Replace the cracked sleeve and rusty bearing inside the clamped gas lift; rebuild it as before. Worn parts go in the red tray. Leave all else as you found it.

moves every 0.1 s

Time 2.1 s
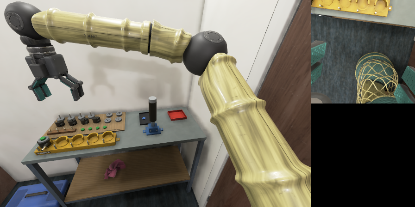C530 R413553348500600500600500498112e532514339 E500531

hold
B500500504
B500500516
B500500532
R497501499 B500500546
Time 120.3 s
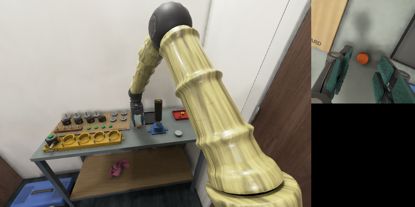C530 R468641422500600501597500526044e508498345 E475531

R500520500
R500521500
R500514500
R500506499
hold
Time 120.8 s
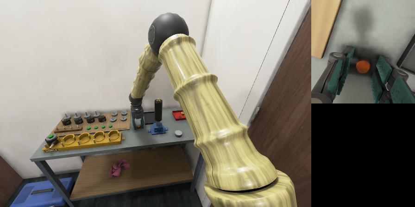C530 R468649422500600500597500526040e507503349 E475531

R500500500
R500500500500500500470
hold
hold
hold
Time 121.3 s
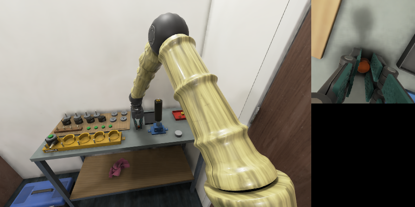C530 R468649422500600500597500526018e507503349 E475531

hold
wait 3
R500487499
R501472498
R504459495
R507453492
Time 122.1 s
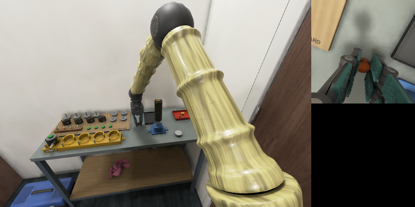C530 R469639421500600500597500526018e510497345 E475531

R508449491500500500500
R509447490
R509446490
R509446491
R511448491
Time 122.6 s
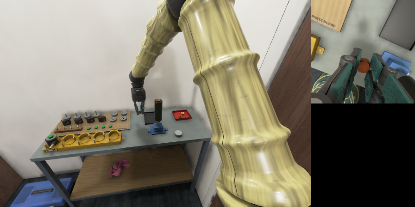C530 R474610416500600501597500526018e519480330 E475531

R515449492
R523452496
R531457500
R540466505
R545474508
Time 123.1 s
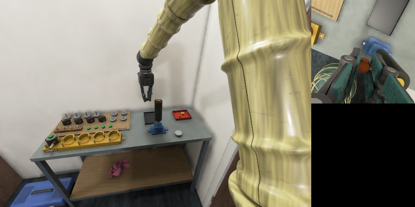C530 R488585414500600500597500526018e532469318 E475531

R541482509e530495496
R533487507e523497498
R518493504e511499499
hold
R499500500
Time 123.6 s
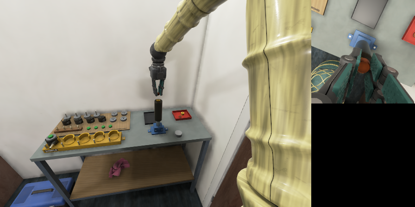C530 R503579417499600500597501526018e542468317 E475531

hold
R501501499
R502506494
R502511489
R502511491
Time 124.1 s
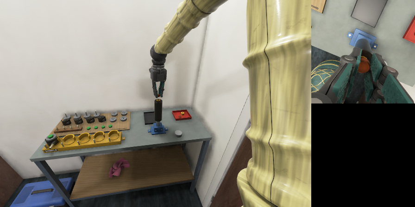C530 R503582415500600500597500526018e543467316 E475531

R501508496
R500507499
R499506499
R499503499
R500502500
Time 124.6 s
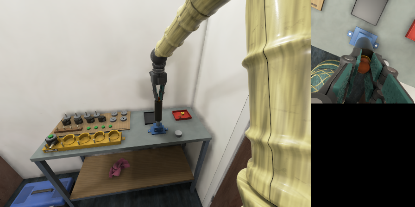C530 R503585414500600500597500526018e542468316 E475531

hold
hold
R500504500
R500508500
R500511500
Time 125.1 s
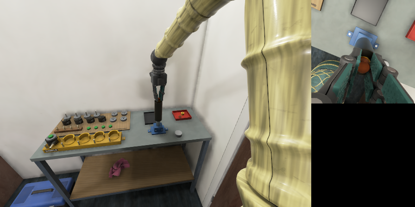C530 R504586414500600500597500526018e542468317 E475531

R500514501
hold
R500514501
hold
hold
R500506500
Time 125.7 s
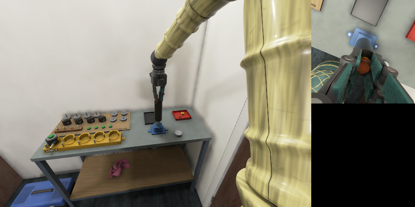C530 R503587414500600501597500526017e542468318 E475531

R500499500
R500498500
hold
hold
R500497500500500500522
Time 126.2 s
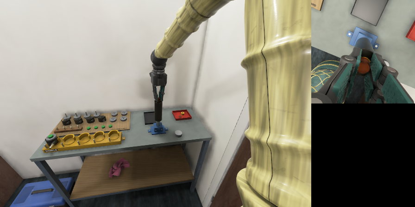C530 R504587414500600500597500526017e542468317 E475531

hold
hold
hold
R500495500
R501483499
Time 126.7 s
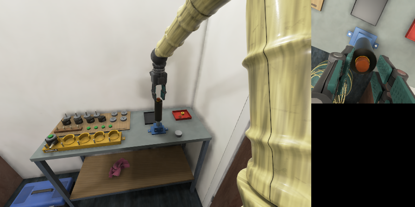C530 R504584414500600500597500526040e542468316 E475531

R506478494500500500534
R514484486
R524495480
R533504475
R536515475
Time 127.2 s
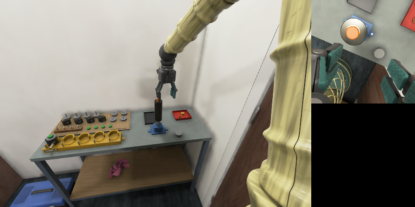C530 R516580404499600500597501526074e550463307 E475531

R533527480
R527538488e514504507
R520544496500500499500e508509517
R516546500
R514547502
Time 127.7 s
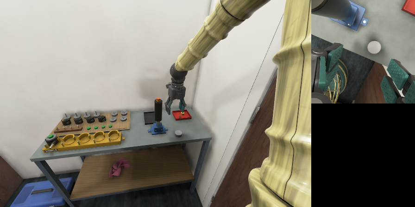C530 R528600400500600500597500526074e557466311 E475531

R513547503
R513548503
R513548503
R513548503
R512543502
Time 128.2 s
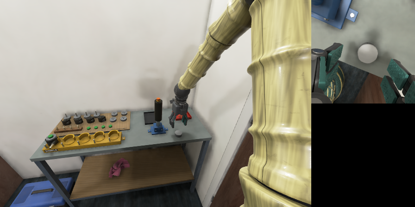C530 R535627401500600500597500526074e557476328 E475531

R510535502
R506523501
R502510500
hold
hold
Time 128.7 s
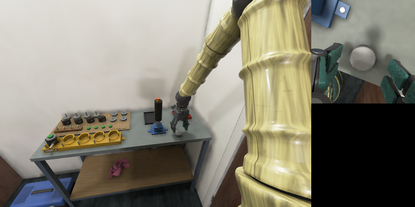C530 R538638402500600500597500526074e557481335 E475531

hold
R500511500500500500496
R500522499
R500523500
R499516500
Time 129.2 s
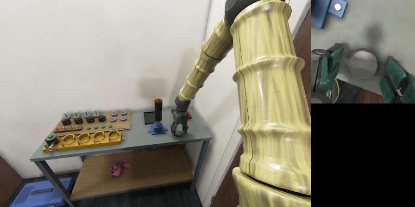C530 R538646402500600500597500526070e555485339 E475531

R499508499
hold
hold
R500500500500500500468
hold
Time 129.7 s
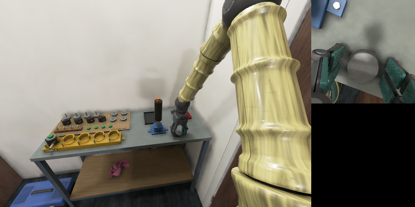C530 R538647402500600500597500526062e555487341 E475531

hold
hold
hold
hold
hold
R499488500
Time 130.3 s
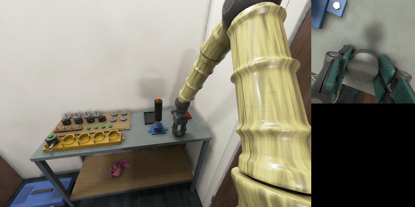C530 R538647402500600500597500526046e555487341 E475531

R499475501
R496463503e509483480
R493458505e508482478
R492454509
R490452510
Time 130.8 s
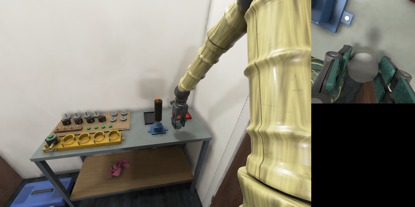C530 R536630404500600500597500526046e558478330 E475531

R490451509
R490452509
R490452510
R490452510
R489452510
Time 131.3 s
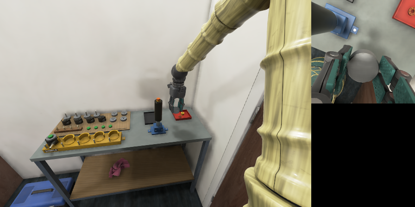C530 R530601410500600500597500526046e558470318 E475531

R488453510
R481457508
R472463506
R462475503e482498498
R456486501
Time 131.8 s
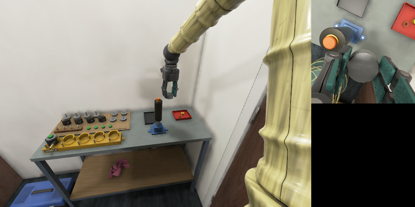C530 R517580414500600500597500526046e551466313 E475531

R459497499
R467502497
R482502498
R494500499
hold
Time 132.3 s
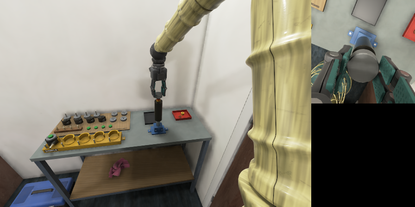C530 R503579414500600500597500526046e543466314 E475531

hold
R500507500
R500514500
R500517501
R500515500
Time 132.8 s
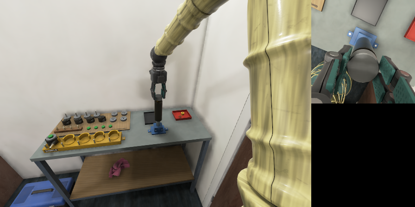C530 R503584414500600500597500526046e542467316 E475531

R500511499
R500508499
R500511500
R500514500
R500515500
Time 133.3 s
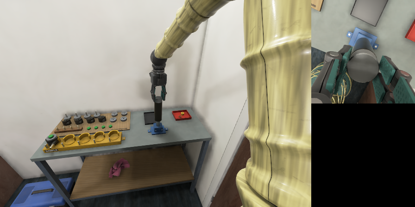C530 R503587414500600501597500526047e542468318 E475531

hold
hold
hold
R500503500
R500498500
